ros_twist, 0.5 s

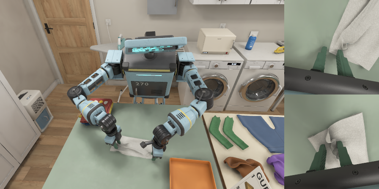R 519 -177 20, -1 14 -99, -96 29 5, 26. L 582 44 22, -1 -17 -99, -100 -7 2, 23. Base. Camera 1082 24 869, -78 -6 -62, -7 100 -1

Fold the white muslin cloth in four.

right_twist: {linear: {x: 0.058, y: -0.030, z: 0.022}, angular: {x: 0.00, y: -0.08, z: 0.16}}
right_gripper: {position: 0.026}
left_twist: {linear: {x: 0.034, y: 0.010, z: 0.024}, angular: {x: 0.01, y: -0.06, z: -0.05}}
left_gripper: {position: 0.023}
cmd_vel: {linear: {x: 0.000, y: 0.000}, angular: {z: 0.000}}
